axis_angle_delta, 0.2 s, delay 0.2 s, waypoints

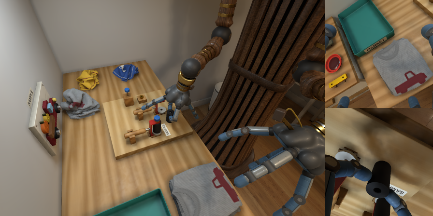R 507 -105 75, 20 -14 -97, 57 82 0, 40, tips 0 -30 163, 145 0 159, 0 29 162, -143 0 160. L 603 326 276, 62 -29 -73, -16 -96 24, 195, tips 0 110 179, 110 0 179, 0 -110 179, -110 0 179. Base. Camera 923 337 699, -46 -56 -69, -79 61 3

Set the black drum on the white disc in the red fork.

right position: 0.0 -0.1 0.2; gripper: 2.0; thumb: 0.0 0.6 -0.3; index: -1.4 0.0 1.1; middle: 0.0 -0.6 -0.4; ring: 1.3 0.0 0.9
left position: 0.0 0.0 0.0; rotation: 0.62 -0.78 0.10 0.1
base: 0.0 0.0 0.1
